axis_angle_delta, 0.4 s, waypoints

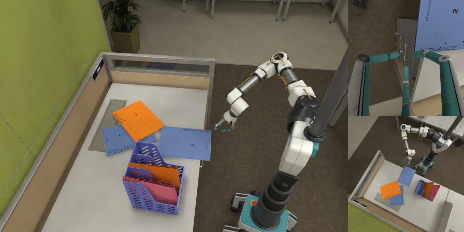R 456 -263 69, 36 -6 -93, 92 -15 37, 39, tips 0 -26 199, 22 13 200, -23 13 199. Base. Camera 180 866 1452, 33 -59 -74, -90 -44 -4

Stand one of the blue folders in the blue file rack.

position: -0.2 0.9 0.6; rotation: 0.11 -0.46 0.88 10.0; gripper: 4.0; thumb: 0.0 0.0 0.0; index: 0.0 0.0 0.0; middle: 0.0 0.0 0.0
